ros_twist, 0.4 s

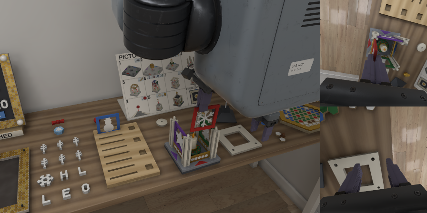R 240 -289 66, 0 0 -100, -100 1 0, 56. L 238 -1 265, 0 9 -100, 100 -1 0, 5. Base. Camera -377 420 749, 76 -34 -55, -40 -92 2

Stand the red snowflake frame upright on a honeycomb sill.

right_twist: {linear: {x: 0.000, y: 0.000, z: 0.000}, angular: {x: 0.00, y: 0.00, z: 0.00}}
right_gripper: {position: 0.056}
left_twist: {linear: {x: 0.001, y: -0.006, z: -0.040}, angular: {x: 0.00, y: 0.00, z: 0.00}}
left_gripper: {position: 0.000}
cmd_vel: {linear: {x: 0.000, y: 0.000}, angular: {z: 0.000}}
